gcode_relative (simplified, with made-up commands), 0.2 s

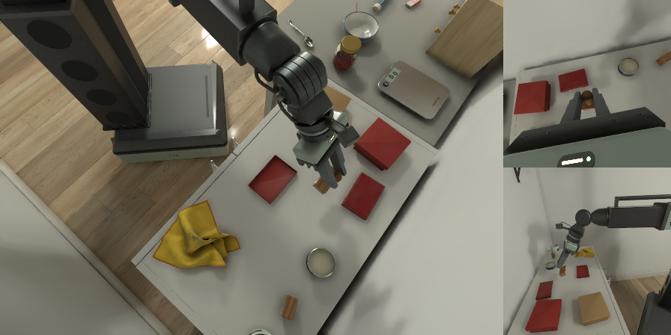R 539 -670 118, 39 -36 -84, -68 -73 0, 25. Camera 334 -849 706, 4 34 -94, 100 -9 1

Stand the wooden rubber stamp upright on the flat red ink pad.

G91 G1 X47.8 Y-10.9 Z13.3 A-3.2 B-3.8 C1.1 S24.1
